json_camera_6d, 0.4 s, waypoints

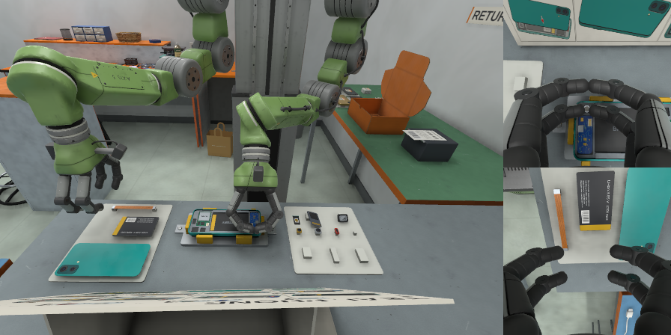R -330 67 516, -3 82 57, 0 57 -82, 52, tips 18 -34 133, 18 34 133, -18 34 133, -18 -34 133. L 6 138 498, -2 100 -6, -100 -2 -2, 0, tips 18 8 130, 18 -6 130, -18 -10 131, -18 10 131. Base. Camera 440, 3 -82 -57
{"right": {"position": [-0.330, 0.067, 0.516], "rotation": [1.000, 0.021, 0.014, 0.000, 0.570, -0.822], "gripper": 0.052, "thumb": [0.018, -0.034, 0.133], "index": [0.018, 0.034, 0.133], "middle": [-0.018, 0.034, 0.133], "ring": [-0.018, -0.034, 0.133]}, "left": {"position": [0.006, 0.138, 0.498], "rotation": [0.022, -0.060, -0.998, -1.000, -0.022, -0.021], "gripper": 0.000, "thumb": [0.018, 0.008, 0.130], "index": [0.018, -0.006, 0.130], "middle": [-0.018, -0.010, 0.131], "ring": [-0.018, 0.010, 0.131]}, "base": [0.000, 0.000, 0.000]}

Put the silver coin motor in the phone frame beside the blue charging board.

{"right": {"position": [-0.330, 0.068, 0.516], "rotation": [1.000, 0.020, 0.014, 0.000, 0.570, -0.821], "gripper": 0.053, "thumb": [0.018, -0.035, 0.134], "index": [0.018, 0.035, 0.133], "middle": [-0.018, 0.035, 0.133], "ring": [-0.018, -0.035, 0.133]}, "left": {"position": [0.006, 0.138, 0.498], "rotation": [0.023, -0.060, -0.998, -1.000, -0.023, -0.022], "gripper": 0.010, "thumb": [0.018, 0.014, 0.131], "index": [0.018, -0.014, 0.131], "middle": [-0.018, -0.014, 0.130], "ring": [-0.018, 0.014, 0.130]}, "base": [0.000, 0.000, 0.000]}
